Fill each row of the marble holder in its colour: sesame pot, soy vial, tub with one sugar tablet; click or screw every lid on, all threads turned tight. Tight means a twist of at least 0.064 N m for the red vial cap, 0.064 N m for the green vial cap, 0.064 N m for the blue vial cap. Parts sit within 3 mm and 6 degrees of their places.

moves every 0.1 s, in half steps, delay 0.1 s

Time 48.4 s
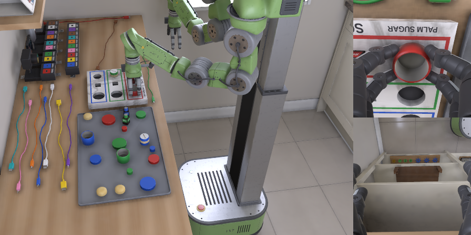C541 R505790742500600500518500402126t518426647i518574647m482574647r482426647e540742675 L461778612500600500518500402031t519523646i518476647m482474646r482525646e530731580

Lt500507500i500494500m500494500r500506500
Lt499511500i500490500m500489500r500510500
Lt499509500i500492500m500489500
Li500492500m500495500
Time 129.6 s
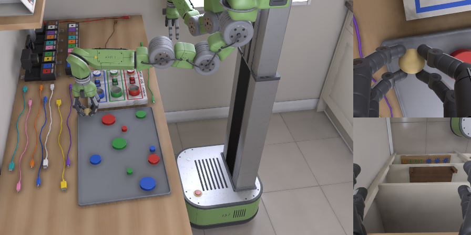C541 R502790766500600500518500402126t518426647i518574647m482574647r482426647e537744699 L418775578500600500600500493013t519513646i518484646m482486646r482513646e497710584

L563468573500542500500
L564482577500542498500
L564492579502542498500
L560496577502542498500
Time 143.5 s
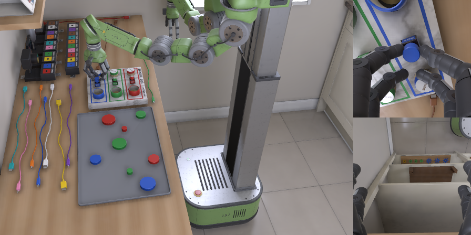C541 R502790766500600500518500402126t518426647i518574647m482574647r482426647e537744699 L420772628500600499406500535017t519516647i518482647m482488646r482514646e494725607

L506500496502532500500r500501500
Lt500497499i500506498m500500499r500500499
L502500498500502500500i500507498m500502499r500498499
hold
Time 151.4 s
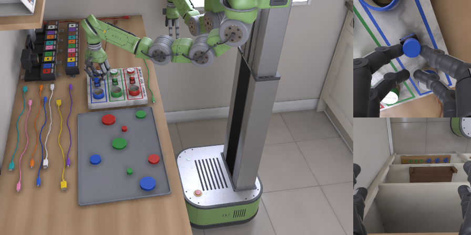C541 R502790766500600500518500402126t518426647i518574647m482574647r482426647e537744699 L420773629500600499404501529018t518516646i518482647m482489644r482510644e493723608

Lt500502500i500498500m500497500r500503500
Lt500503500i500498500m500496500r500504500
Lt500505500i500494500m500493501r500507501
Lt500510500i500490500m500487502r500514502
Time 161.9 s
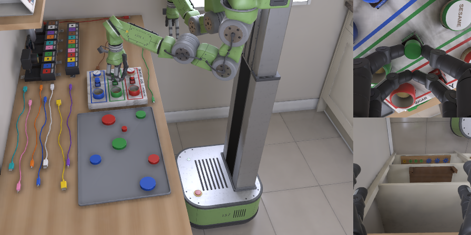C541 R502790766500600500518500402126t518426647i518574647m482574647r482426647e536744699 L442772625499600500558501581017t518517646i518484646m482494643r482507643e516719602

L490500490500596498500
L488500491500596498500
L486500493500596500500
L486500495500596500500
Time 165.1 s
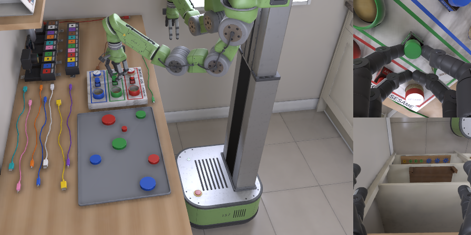C541 R502790766500600500518500402126t518426647i518574647m482574647r482426647e537744699 L442772631500600500426500567016t518517646i518484646m482494643r482508643e510735607

Lt500498499i500503499m500501500r500499500
L500498498500496500500t500501500i500499500m500499500r500501500
Re500502500 L498498498500488500500t500501500i500499500m500499500r500502500e500488500
L496498500500470500500t500502500i500498500m500498500r500502500
L494500502500446500500t500502500i500498500m500497500r500503500
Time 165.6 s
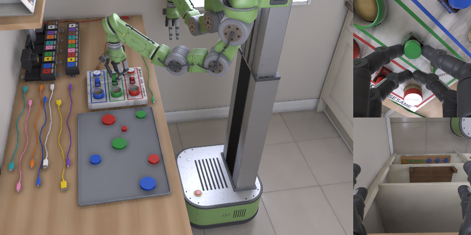C541 R502790766500600500518500402126t518426647i518574647m482574647r482426647e537744699 L441772631500600500423500564020t518518647i518482646m482493643r482509643e510734607

L490500504500418500500t500506500i500494500m500491501r500508501
L486498501500398502500t500505500m500487502r500511502
L486496497500388502500t500503500m500488503r500511503
L486498495500386500500m500491502r500508502
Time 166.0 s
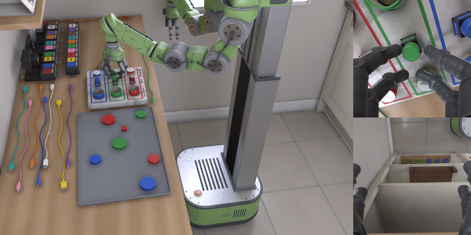C541 R502790766500600500518500402126t518426647i518574647m482574647r482426647e537744699 L438772632500600500400500502030t518524647i518477646m482484645r482517644e508729607

L486498491500388500500m500495501
L488498489500388500500m500497501r500503501
L491498486500386500500
L495498484500386500500
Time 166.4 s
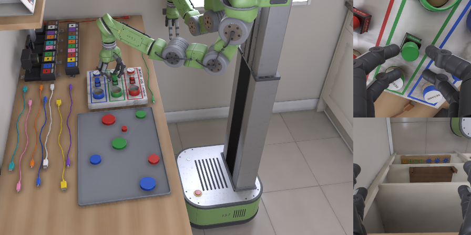C541 R502790766500600500518500402126t518426647i518574647m482574647r482426647e537744699 L435772630501600500432501427032t518524647i518476646m482477646r482523646e507723606

L499498482498386500500m500499500
L501498482498388500500
L503498482500386502500
L507498482500386502500e508494490
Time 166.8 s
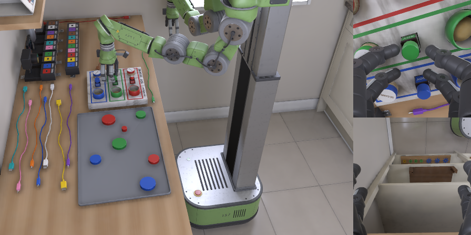C541 R502790766500600500518500402126t518426647i518574647m482574647r482426647e537744699 L434772627501600500499500400032t518524647i518476646m482476647r482524647e507719605

L511500482500388500500
Re500502500 L515498485500388500500e510494492
Re500504500 L517500489500386500500e514498495
Re500504502 L518498493500386500500e514498495
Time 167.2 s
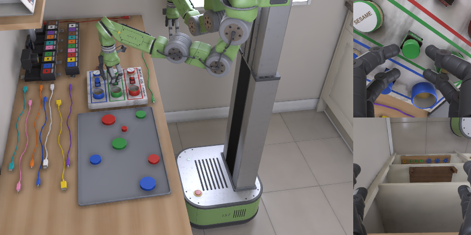C541 R502790766500600500518500402126t518426647i518574647m482574647r482426647e536744699 L436772624500600500581500441032t518524647i518476646m482476647r482524647e511718603

L520498495500386500500e514506497
Re500504502 L520498499500386500500e514502499
L518500503500386500500e512502501
Re500502500 L516498505500390500500e510498500
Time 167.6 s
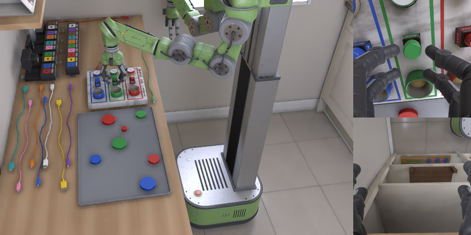C541 R502790766500600500518500402126t518426647i518574647m482574647r482426647e536745699 L439772623500600500599500512032t518524647i518476646m482476647r482524647e513718602

L516500507500408500500e508502502
L512498507500432500500e504504502
L508500502500462500500
L502498498500486500500
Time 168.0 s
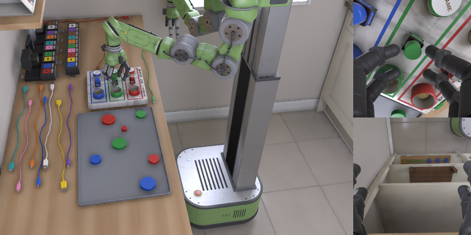C541 R502790766500600500518500402126t518426647i518574647m482574647r482426647e536745700 L442772625500600500567500574032t518524647i518476646m482476647r482524647e516719602

hold
hold
Lt500497500i500502500m500503500r500497500
L502498500t500495500i500504500m500505500r500495500
Lt500495500m500505500
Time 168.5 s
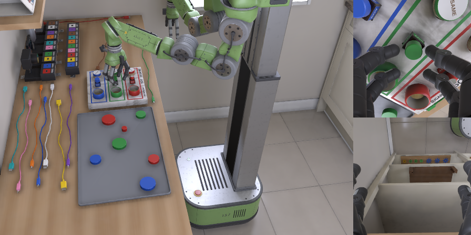C541 R502790766500600500518500402126t518426647i518574647m482574647r482426647e536745700 L442772625500600500565500576030t518522647i518477646m482477647r482523647e515719602

L502500500500504500500t500495500i500504500m500505500r500495500
L500502496500522500500t500495500i500504500m500505500r500495500
L498502494500546500500i500504500
L494500492502570500500t500499500i500501500m500502500r500499500
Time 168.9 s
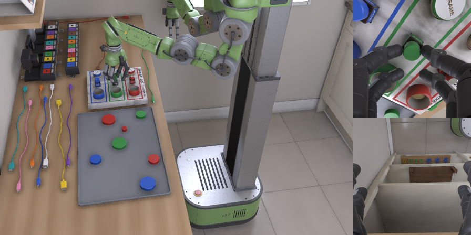C541 R502790766500600500518500402126t518426647i518574647m482574647r482426647e536745700 L441772624500600500574500568019t518517647i518481646m482483647r482517647e515719602

L490498492502586500500t500493497i500510496m500510496r500490496
L488500491500594500500t500487494i500519492m500518492r500483492
Re500490498 L488500493500596500500i500518493e484522501
L488498497500596500500i500515494m500509496r500491496
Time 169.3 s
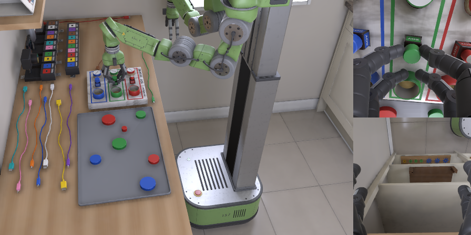C541 R502790766500600500518500402126t518426647i518574647m482574647r482426647e536744699 L439772623500600500599500510015t519515646i518484645m482494643r482506642e512723602

L488500499500596500500t500490497i500513496m500505499r500495499
L488500503500596502500t500491497i500512496m500504499r500496499
L490500506502596502500t500492497m500503499r500497499
L492500508500596500500t500493497i500510497m500502499r500498499
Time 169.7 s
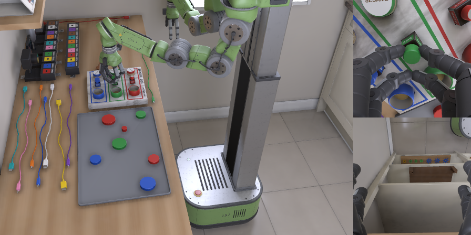C541 R502790766500600500518500402126t518426647i518574647m482574647r482426647e536744699 L436772624500600500587500450015t519515646i518484646m482494643r482506643e509725603

L492500508500596500500t500494498i500508498m500499500r500500501
L494500510500596500500t500495499i500506499m500498501r500502501
Re500498500 L495500512500596500500t499496499m500498501r500502501e488518509
L499500512500596500500i500505499m500498501r500502501
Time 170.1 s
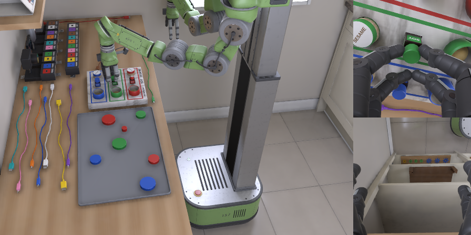C541 R502790766500600500518500402126t518426647i518574647m482574647r482426647e537744699 L434772626500600500524500403016t519515646i518483646m482492644r482508644e506728605

L503500514502596500500t499497499i500504499m500497501r500503501
L505500514502596500500t500498499i500502499m500496501r500504501
L505500512500596502500t500499499m500496501r500504501
L508500510500596502500i500503499m500496501r500504501
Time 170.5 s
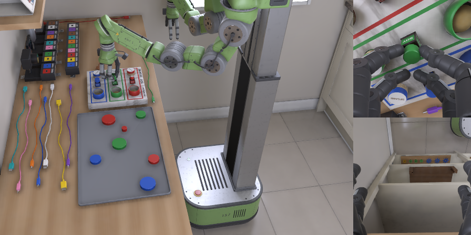C541 R502790766500600500518500402126t518426647i518574647m482574647r482426647e537744699 L434773629501600500454500411018t518515647i518481647m482489645r482511645e505731607

L512500511500596500500t500500501i500505499m500496501r500503501
L514500509500596500500t500500501m500497501e508504504
L516498507500596500500i500504500e510502502
L516500503500596500500i500504500e510502500
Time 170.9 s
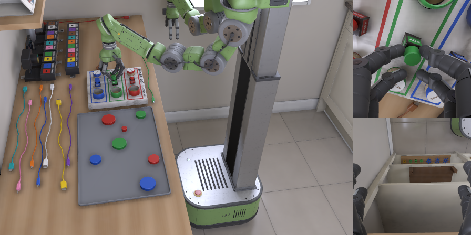C541 R502790766500600500518500402126t518426647i518574647m482574647r482426647e537743699 L436773631500600500411500455017t519516647i518483646m482486646r482514646e506732607

Re500502500 L516500501502596500500t500498499e512500499
L516498499502596500500
L516500495500592500500t499497499i500505499
L512500495500572500500
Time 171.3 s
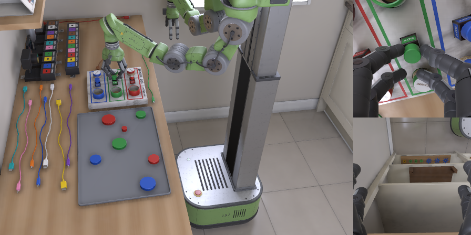C541 R502790766500600500518500402126t518426647i518574647m482574647r482426647e537743699 L440773632500600500406500533018t519516647i518482648m482485646r482514646e509733607

L508500496500548500500t499497499i500507498
L504500496500524500500i500508497
L502500498t500497499i500509497
Li500510497
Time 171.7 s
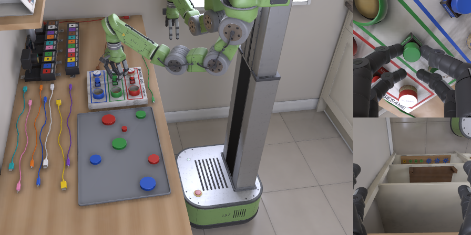C541 R502790766500600500518500402126t518426647i518574647m482574647r482426647e537743699 L441773631500600499420500560019t518516647i518481648m482485646r482514646e510735607

Lt500496498i500510496
Lt500499498i500508496m500497500r500504500
Lt500506498i500502496m500491500r500509500
Lt500513499i500495497m500486501r500514501
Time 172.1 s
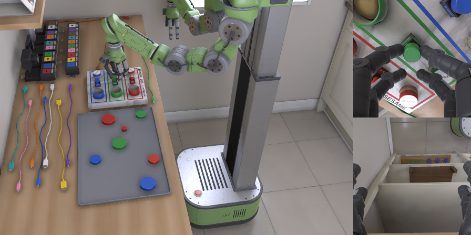C541 R502790766500600500518500402126t518426647i518574647m482574647r482426647e537743699 L441773631500600499420501560019t518517646i518482647m482484646r482516646e510735607

Lt500515499i500491497r500513500
Lt500510500i500489500m500492500r500509500
Lt500503501i500492502
L504496498i500495502
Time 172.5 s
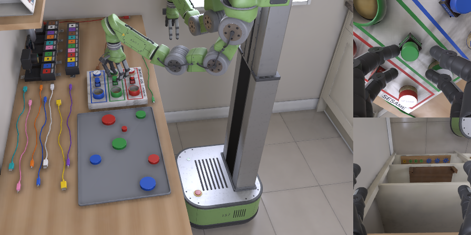C541 R502790766500600500518500402126t518426647i518574647m482574647r482426647e537743699 L441773631500600500420500560040t518531645i518475644m482472647r482528646e510735607

L504490498
Re500502500 L502486498500498500500e500482498
L502478494500484500500
L505470486500466500500
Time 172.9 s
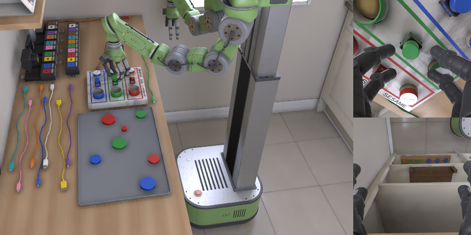C541 R502790766500600500518500402126t518426647i518574647m482574647r482426647e537743699 L441771631500600500419500558044t518530646i518471646m482470646r482530646e510731607

L510476466500446500500
L512484449500432500500
L515492439500426500500
L515496439500426500500
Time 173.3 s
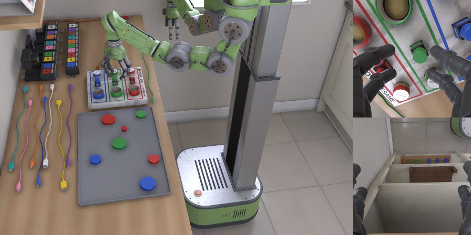C541 R502790766500600500518500402126t518426647i518574647m482574647r482426647e537743699 L442766623500600500402500520044t518530647i518470646m482470646r482530646e513728602

L515498441500426500500
L515500441500426500500
L515500439500426500500
L515498439498426500500
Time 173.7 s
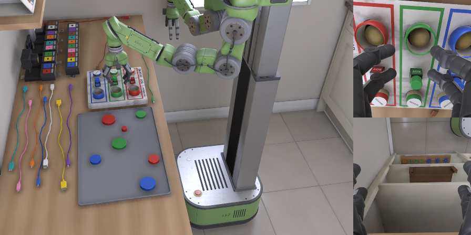C541 R502790766500600500518500402126t518426647i518574647m482574647r482426647e536743699 L445766610500600500407500464044t518530647i518470646m482470646r482530646e518726596

L515498441500426500500
L515498439500428500500
L515500439500428498500
L515500441500426498500
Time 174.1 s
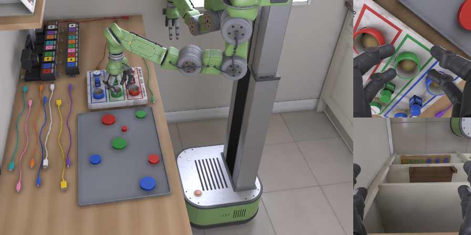C541 R502790766500600500518500402126t518426647i518574647m482574647r482426647e536743699 L447766599499600500434500425044t518530647i518470646m482470646r482530646e521725592

L515500441498426500500
L515498441498426500500e509502482
L515498441500426500500e507508480
L515500441500426500500e505506480
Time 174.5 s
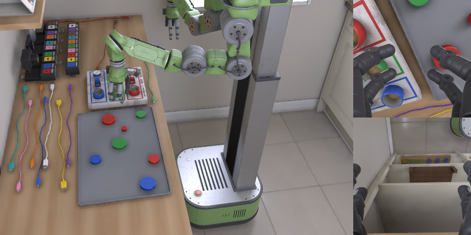C541 R502790766500600500518500402126t518426647i518574647m482574647r482426647e536744699 L450766585500600500490500400044t518530647i518470646m482470646r482530646e525724587

L515498441500426500500e507500482
L515500441500426500500e505502482
L515500441500426500500e503502482
L515500441498426498500e503502482
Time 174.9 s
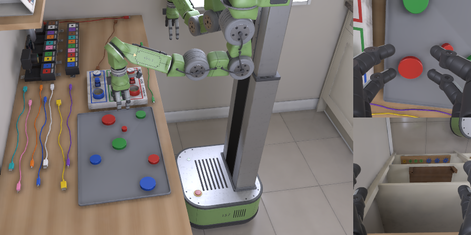C541 R502790766500600500518500402126t518426647i518574647m482574647r482426647e536744699 L453766572500600501545501410044t518530647i518470646m482470646r482530646e526724583

L515502441498426500500e503502482
L515508443500426500500e505500482
L515516447500426500500
L512526451498426500500
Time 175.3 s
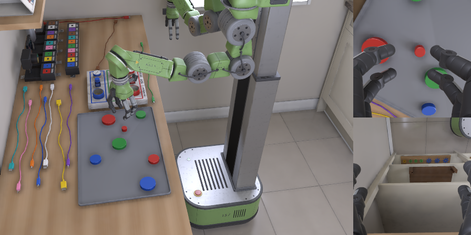C541 R502790766500600500518500402126t518426647i518574647m482574647r482426647e536744699 L455768560500600501585500448044t518530647i518470646m482470646r482530646e527724579

L510532464498428500500e502514490
L505532480500430500500e502520494
Re500494500 L504526492500440500500e502516498
L502516498500456500500
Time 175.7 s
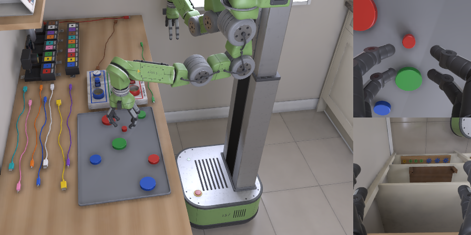C541 R502790766500600500518500402126t518426647i518574647m482574647r482426647e536744699 L456775553500600501600500498044t518530647i518470646m482470646r482530646e528727577

L502506500498476500500
hold
L502498500
L502500500500500502500
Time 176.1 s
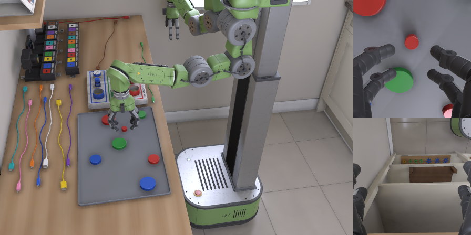C541 R502790766500600500518500402126t518426647i518574647m482574647r482426647e537743699 L456776553501600500599499514044t518530647i518470646m482470646r482530646e528727577

hold
L502498498
hold
hold
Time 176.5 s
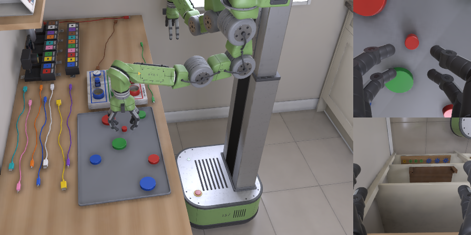C541 R502790766500600500518500402126t518426647i518574647m482574647r482426647e537743699 L456776553500600500599500514044t518530647i518470646m482470646r482530646e528728578

L502514500t500495500i500505500m500505500r500495500
L502528500t500489500i500510500m500511500r500489500
L502534498t500488500i500511500m500512500r500489500
L500532498t500489500i500511500m500511500r500489500
